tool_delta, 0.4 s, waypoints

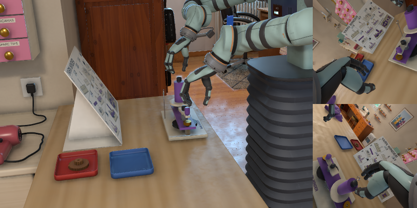R 59 333 1288, 0 100 0, -91 0 -42, 32, tips 12 17 104, 20 63 105, 6 61 105. L 97 357 1001, 1 100 0, 98 0 -17, 32, tips 13 -17 105, 20 -61 106, 5 -61 105. Base. Camera 529, -2 34 94, 100 6 0

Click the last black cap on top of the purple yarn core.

R412489475500500505501t500500500i500499501m500501500 L500500500500500500501t500500500i500500500m500500500 B500500500
